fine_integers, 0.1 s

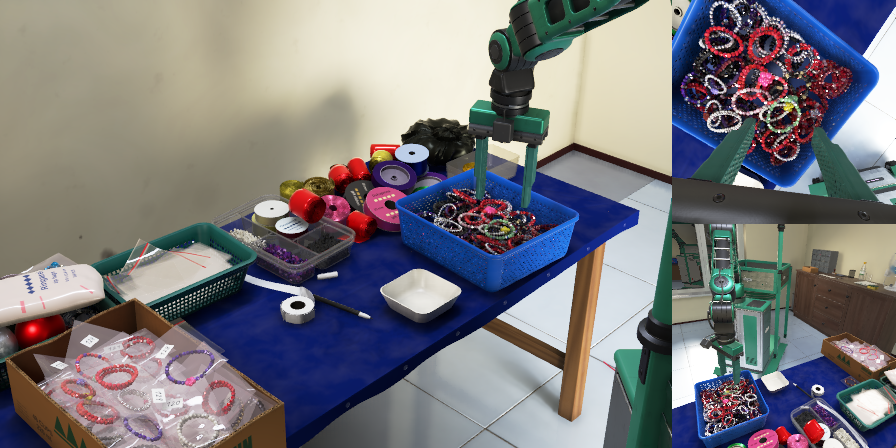R 914 259 693, 0 0 -100, -40 -92 0, 72. Camera -621 516 1509, 87 2 -49, 2 -100 -1
91405,25892,69343,30754,-6344,-16,7167

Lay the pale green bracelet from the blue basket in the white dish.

90716,25301,68622,30271,-8340,-34,5967
